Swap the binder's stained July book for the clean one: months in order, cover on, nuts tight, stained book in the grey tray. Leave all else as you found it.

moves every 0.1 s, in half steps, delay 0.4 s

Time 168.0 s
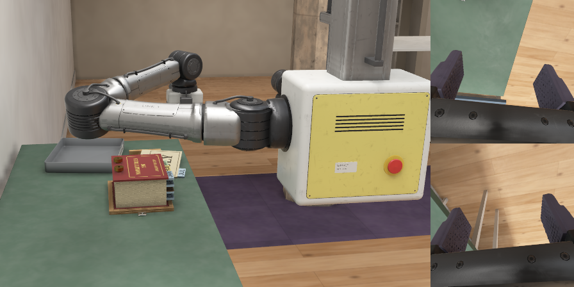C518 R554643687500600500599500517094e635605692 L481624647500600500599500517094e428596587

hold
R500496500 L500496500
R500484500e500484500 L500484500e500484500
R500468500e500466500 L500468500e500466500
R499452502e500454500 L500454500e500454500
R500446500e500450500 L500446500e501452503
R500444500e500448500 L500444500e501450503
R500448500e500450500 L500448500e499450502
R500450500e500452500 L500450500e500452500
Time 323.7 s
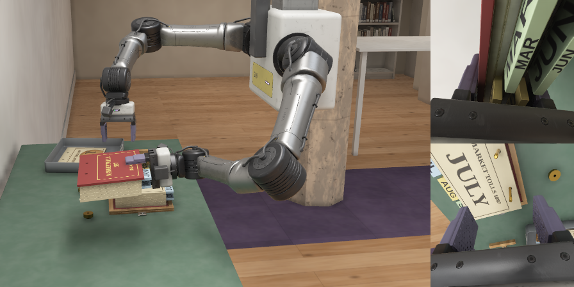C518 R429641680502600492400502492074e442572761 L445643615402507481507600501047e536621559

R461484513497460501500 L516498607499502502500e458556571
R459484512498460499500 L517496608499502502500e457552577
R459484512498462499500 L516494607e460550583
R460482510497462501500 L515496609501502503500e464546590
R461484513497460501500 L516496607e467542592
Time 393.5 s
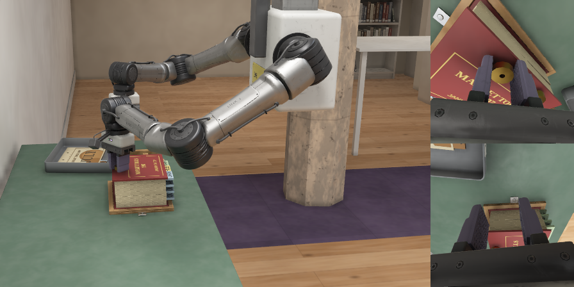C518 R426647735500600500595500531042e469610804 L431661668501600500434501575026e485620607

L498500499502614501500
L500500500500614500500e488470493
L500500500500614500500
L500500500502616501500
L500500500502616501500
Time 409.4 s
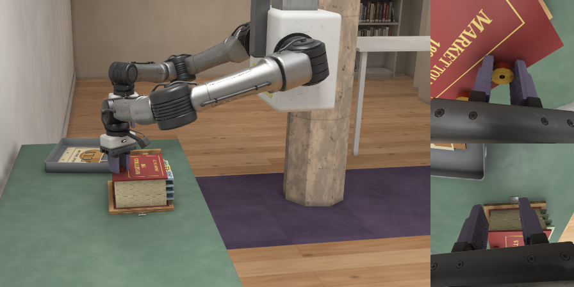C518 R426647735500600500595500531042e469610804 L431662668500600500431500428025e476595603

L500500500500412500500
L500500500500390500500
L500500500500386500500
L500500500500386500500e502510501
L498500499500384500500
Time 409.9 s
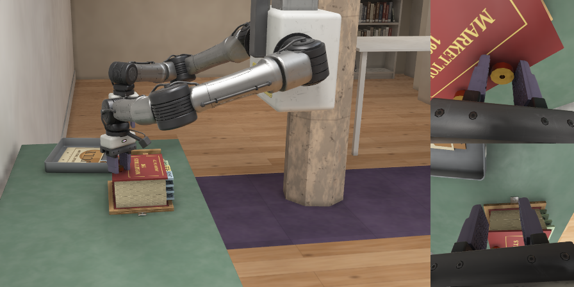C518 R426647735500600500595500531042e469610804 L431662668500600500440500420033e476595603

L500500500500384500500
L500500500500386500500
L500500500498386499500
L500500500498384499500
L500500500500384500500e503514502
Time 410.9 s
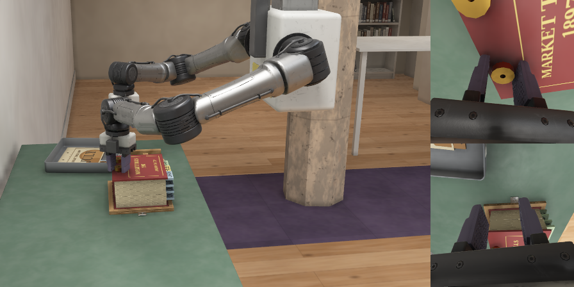C518 R426647735500600500595500531042e469610804 L431661668500600500599500483033e479604603

L500500500500384500500e507518504
L500500500500386500500
L500500500498386499500
L500500500498386499500
L500500500500386500500
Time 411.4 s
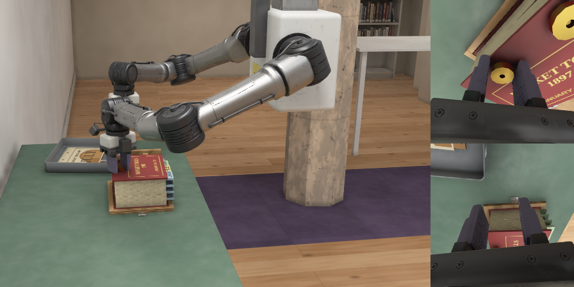C518 R426647735500600500595500531042e469610804 L431661668501600500566500575033e481610603

L499500502499386502500e510524508
L500500500500384500500
L500500500500384500500
L500500500500386500500
L500500500498386499500e512524516
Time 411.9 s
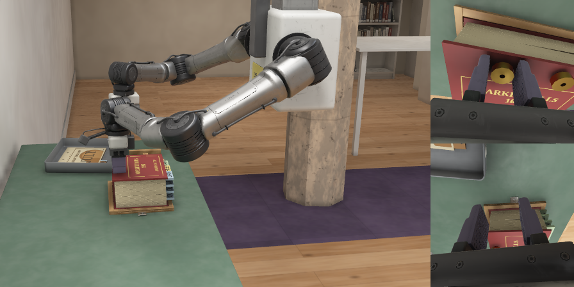C518 R426647735500600500595500531042e469610804 L431661668501600500470500595033e483616605

L500500500498388499500
L500500500500396500467
L502500501500432500500
L500500500499470502500
hold
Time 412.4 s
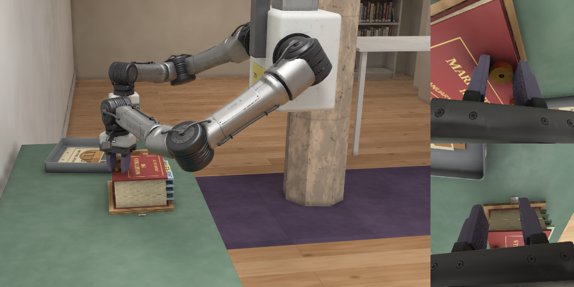C518 R426647735500600500595500531042e469610804 L431661668501600500403501523033e487623608

hold
hold
hold
hold
L500500500500500500500
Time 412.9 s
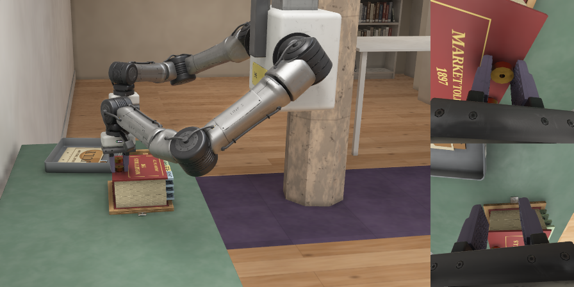C518 R426647735500600500595500531042e469610804 L431661668500600500404500472027e489627611

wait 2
L500500500500544500500
L500500500500590500500e485472482
L500500500500612500500
L500500500500612500500
L500500500500612500500
L500500500500612500500e485468485
L500500500500612500500
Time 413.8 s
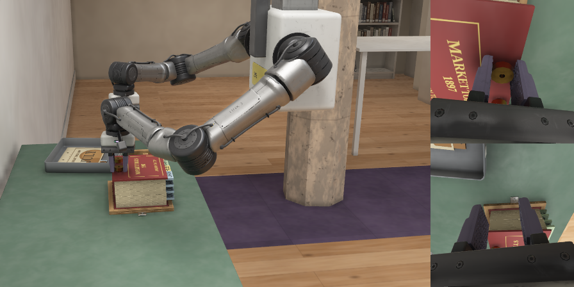C518 R426647735500600500595500531042e469610804 L431661668500600500400500502026e487624609

L500500500500612500500
L500500500500614500500
L500500500500614500500
L500500500500612500500e488470493
L500500500501612498500
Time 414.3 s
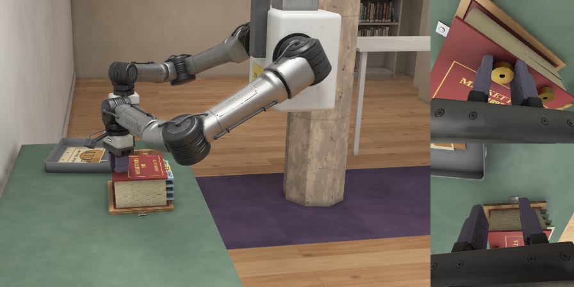C518 R426647735500600500595500531042e469611804 L431661668500600500448500586026e484617605

L500502500501612498500
L500502500502614501500
L500502500502614501500
L500502500500612500500
L500502500500612500500e489474499
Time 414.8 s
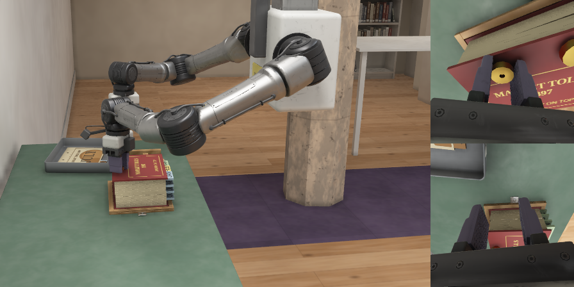C518 R426647735500600499595500531042e469610804 L431661668500600500545500589026e481610604

L500502500500614500500
L500502500500614500500
L500502500500614500500
L500502500500614500500
L500502500500612500500
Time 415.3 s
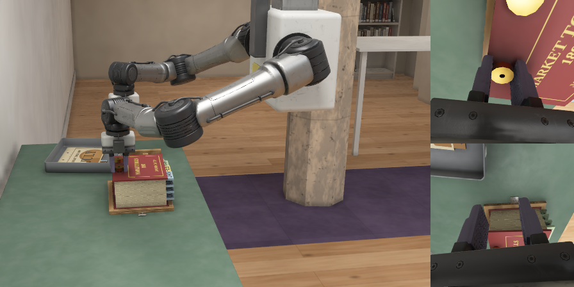C518 R426647735500600500595500531042e469610804 L431661668500600500599500510026e479605603

L500502500500612500500e492478502
L500502500500614500500
L500500500500614500500
L500500500500612500500
L500500500501614498500
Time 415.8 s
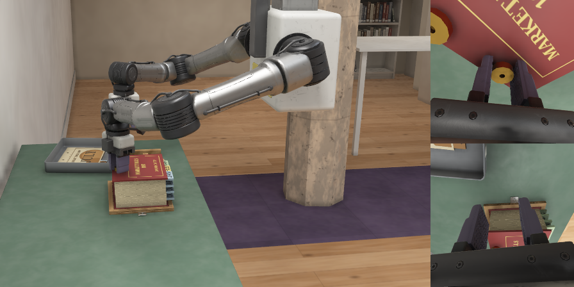C518 R426647735500600500595500531042e469611804 L431661668500600500569500427026e478600602

L500500500501606498500
L500500500502568501500
L500500500502528501500
hold
hold
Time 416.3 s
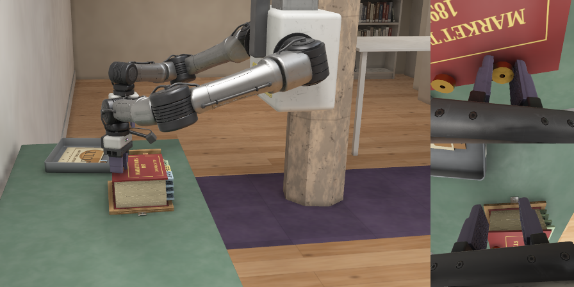C518 R426647735500600500595500531042e469610804 L431661668500600500466500406025e476596603

L500500500500516500500
L500500500500530500500
L500500500500538500500
L500500500500536500500e497490501
L500500500500524500500
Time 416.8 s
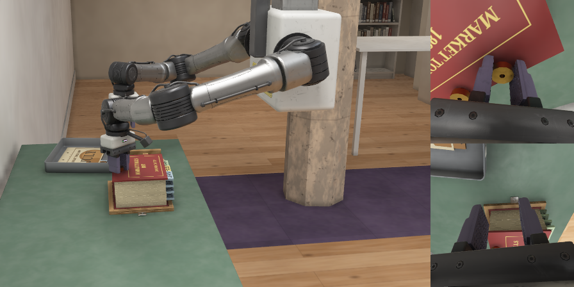C518 R426647735500600500595500531042e469610804 L431661668500600500439500420025e476596603

hold
hold
L500500500500502500510
L500500500500502500508
hold
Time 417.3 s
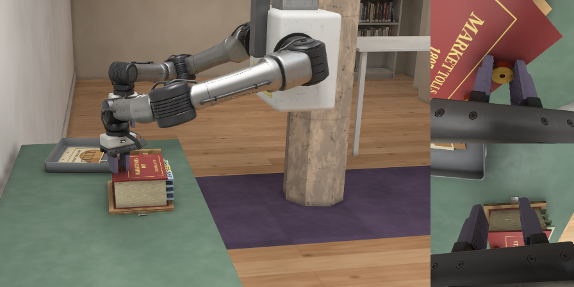C518 R426647735500600500595500531042e469610804 L431661668500600500421500439025e476594603

hold
hold
hold
L500500500500492500500
L500500500500456500500
L500500500500416500500
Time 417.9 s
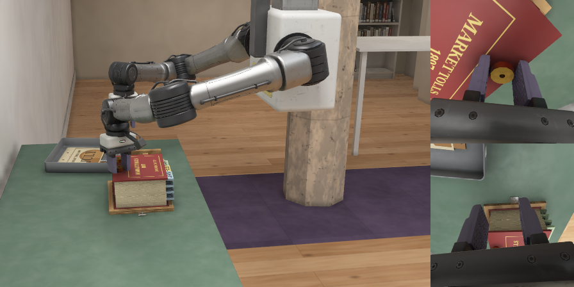C518 R426647735500600500595500531042e469610804 L431661668500600500420500440033e476594603

L500500500500396500500
L500502500500392500500e503510499
L500502500500390500500
L500500500498390499500
L500500500498392499500
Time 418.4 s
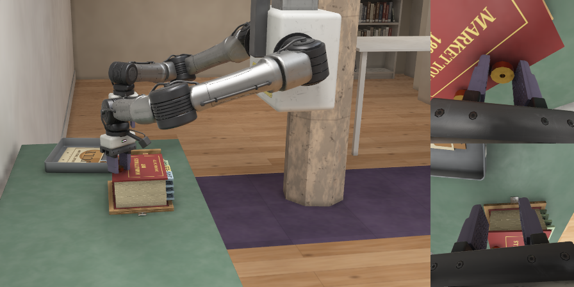C518 R426647735500600500595500531042e469610804 L431661668500600500441500419033e476595603

L500500500500402500467
L501500498500436500500
L500500500500472500500
L500500500500492500500
hold
